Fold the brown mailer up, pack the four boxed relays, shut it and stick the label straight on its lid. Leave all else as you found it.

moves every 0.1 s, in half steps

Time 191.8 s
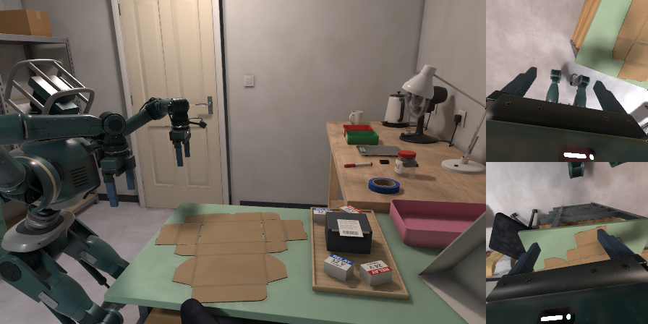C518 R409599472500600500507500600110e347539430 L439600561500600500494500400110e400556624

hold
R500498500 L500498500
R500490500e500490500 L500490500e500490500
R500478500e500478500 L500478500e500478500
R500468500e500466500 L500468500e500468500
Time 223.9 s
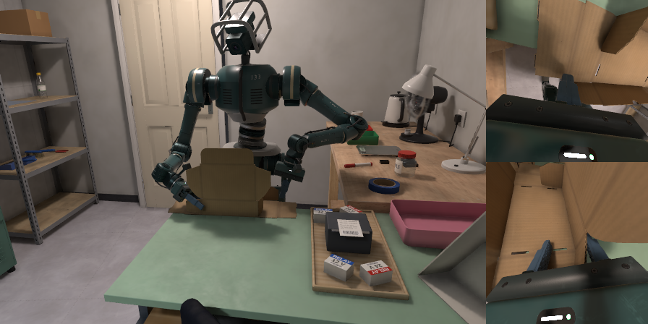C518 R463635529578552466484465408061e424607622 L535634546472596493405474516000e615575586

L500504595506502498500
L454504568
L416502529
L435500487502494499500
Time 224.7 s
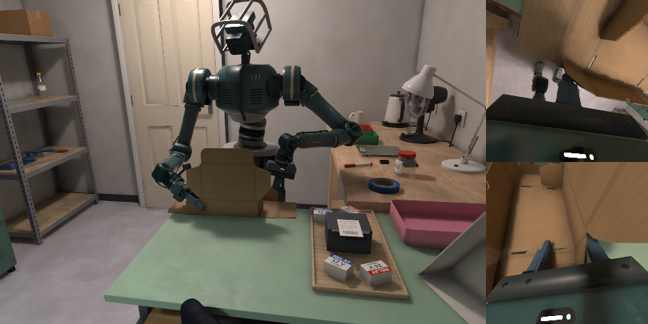C518 R463635529578552466484465408061e424607622 L526635549474596494404474492000e608583584

L459500448511436502500
L449500465511436505500
L444500478509436506500
L444500493509436506500
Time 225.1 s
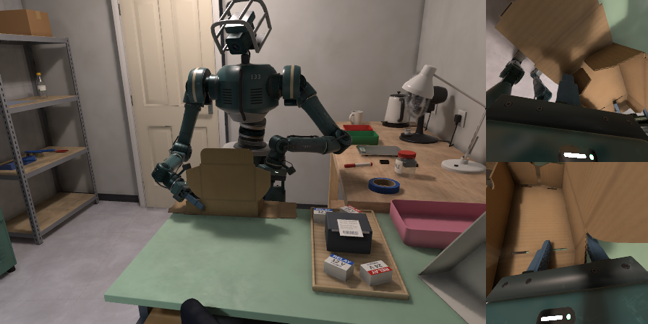C518 R463635529578552466483465408061e424607622 L516635541476596489420474447000e595591581

L446502506507436507500
L448502524507446507500
L450500537506458508500
L482500517502492503500
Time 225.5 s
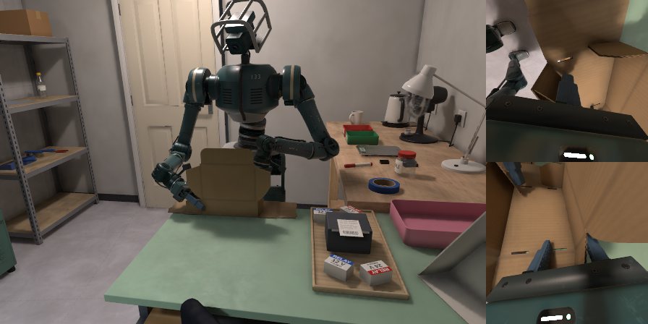C518 R463635529578552466483465408061e424607622 L505635545476596485448474418000e584599584

L528502481497528495500
L561498458494522502500e562466491
L569492462496488515500
L567488471497464524500
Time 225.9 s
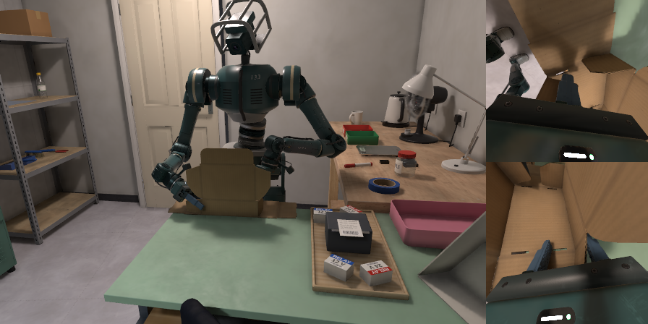C518 R463635529578552466483465408061e424608622 L515634540472595484445470422000e594595585

L567488473498454528514
L579494487499464537500
L594500510500484546528
L597502521500498549500
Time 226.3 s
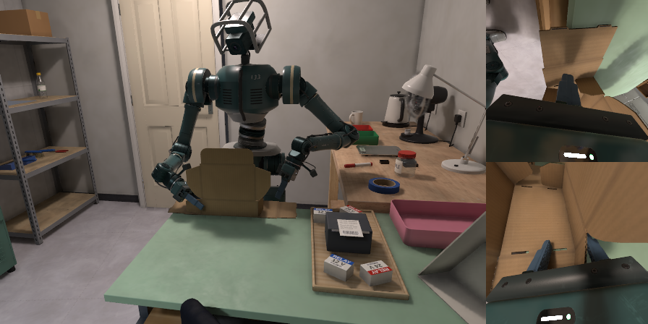C518 R463635529578552466483465408061e424608622 L532632538452584475474459412000e614586602

L587502518497502546500
L581510512497502541539e543446563
L579532509497506534500e504502563
L566546508497508527500
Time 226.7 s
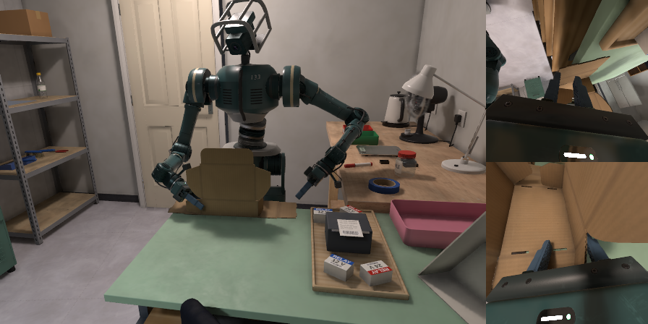C518 R463635529578552466483465408061e424608622 L551635541429566476485452413030e625574616

L533530506497506514500
L507510503
hold
hold
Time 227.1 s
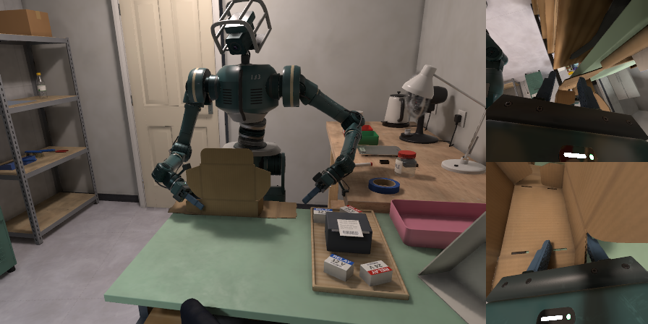C518 R463635529578552466483465408061e424607622 L555639542425561477486450414042e623578619

hold
L485544506500500500512
L470582513500500500524
L451566517
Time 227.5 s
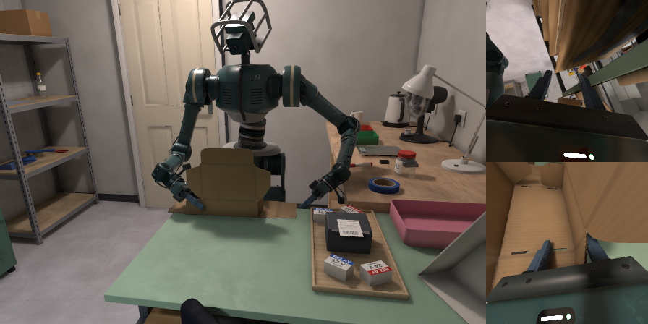C518 R463635529578552466483465408061e424607622 L551650544424561477486450414061e619583619

L443522515499498498520
L459472514499496496500
L481438511500496493515
L478424510498494487500
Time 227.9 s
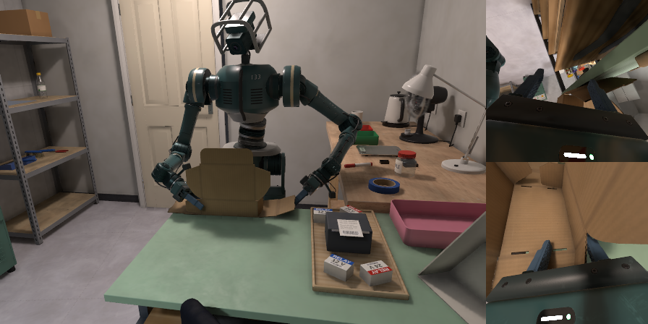C518 R463635529578552466484465408061e424607622 L544643547428564474487450414089e620581620

L470426506495492482516
L462436504495490479500
L460448498493486476500e477536509
L455458495491484472507e448576516
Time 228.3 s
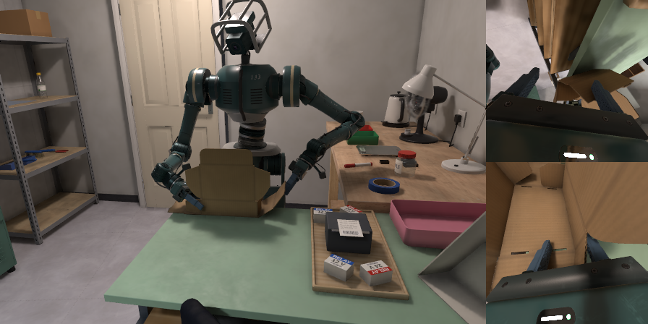C518 R463635529578552466483465408061e424607622 L536630548442573464486448416105e623578618

L446464496490480468500
L436468495493480468500
L427474499495482475500
L421484498496488483500
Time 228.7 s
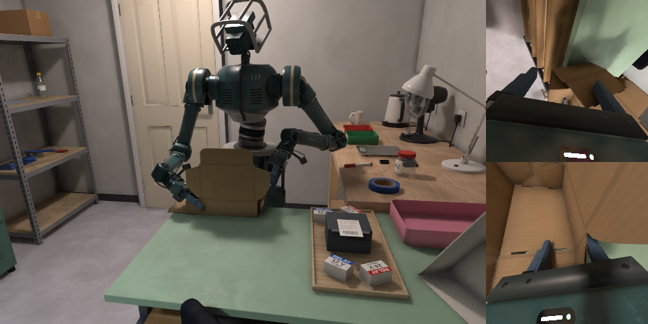C518 R463635529578552466483465408061e424607622 L522623547463580453487445417108e603598616

L417494496499494491500
L426500488500498493496e416538459
L446502474502496492500e432524454
L466504468503496491485
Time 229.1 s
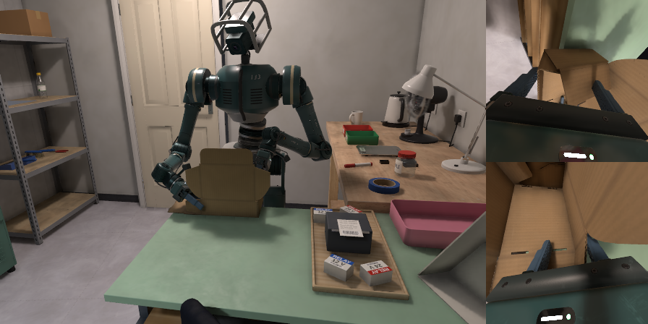C518 R463635529578552466483465408061e424607622 L508623544470582451487446417100e585607608

L476502473508498494500
L479506483515500494484
L477516494523498491500
L476528504530496484488
